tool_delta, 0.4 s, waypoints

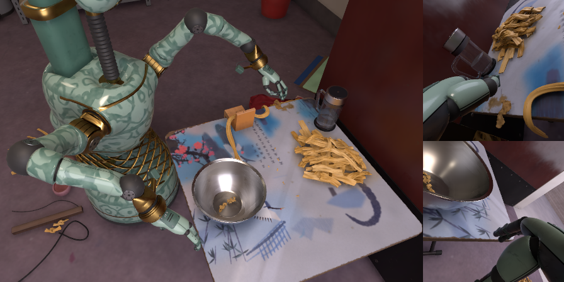R -70 727 312, 0 100 0, 90 0 -43, 81, tips 13 -10 103, 18 89 104, 3 90 105. L 223 740 863, 7 100 -3, -90 7 43, 6, tips 40 -71 68, 18 -89 104, 3 -90 105. Camera 789, 1 76 65, 100 -1 0

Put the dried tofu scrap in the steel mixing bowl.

R500500500500500500500t500500500 L490503503524506510532t472550537i500519501m500520500
